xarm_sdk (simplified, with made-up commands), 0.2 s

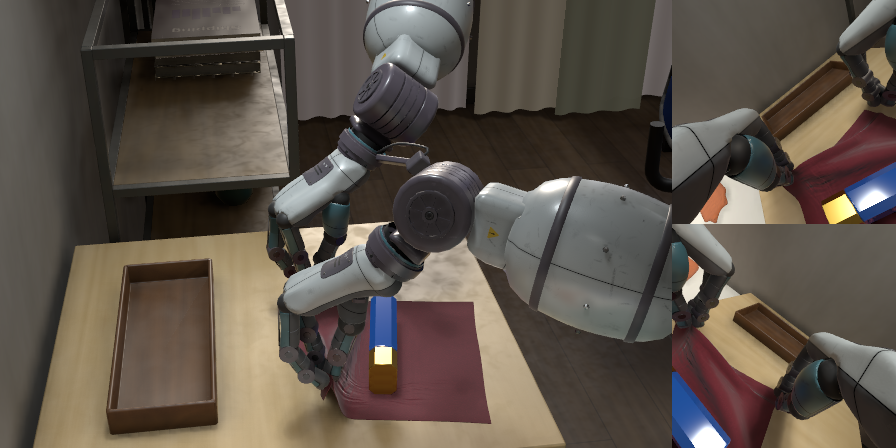R 729 232 65, 3 2 -100, 95 32 4, 0, tips 20 48 154, 30 63 155, 6 65 155. L 694 432 70, 3 1 -100, -100 -3 -3, 0, tips 22 -50 155, 30 -66 156, 6 -61 155. Camera 615 1312 757, 6 -87 -49, -100 -6 -2
right.set_servo_cartesian([728.7, 231.9, 65.4, 177.7, -0.6, 108.5])
right.set_gripper_position(0)
right.move_thumb(20.0, 48.2, 153.9)
right.move_index(30.0, 63.0, 155.0)
right.move_middle(6.0, 64.6, 154.7)
left.set_servo_cartesian([694.4, 432.0, 70.1, -178.1, 0.5, -88.1])
left.set_gripper_position(0)
left.move_thumb(21.7, -49.7, 154.7)
left.move_index(29.9, -65.6, 155.6)
left.move_middle(6.0, -61.5, 155.1)

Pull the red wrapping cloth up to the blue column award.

right.set_servo_cartesian([728.3, 236.7, 61.3, 178.4, -0.2, 108.5])
right.set_gripper_position(118)
right.move_thumb(21.0, 36.2, 153.9)
right.move_index(31.0, 79.0, 156.0)
right.move_middle(6.0, 78.6, 154.7)
left.move_thumb(22.7, -69.4, 148.2)
left.move_index(29.2, -54.4, 151.0)
left.move_middle(5.8, -55.6, 152.2)
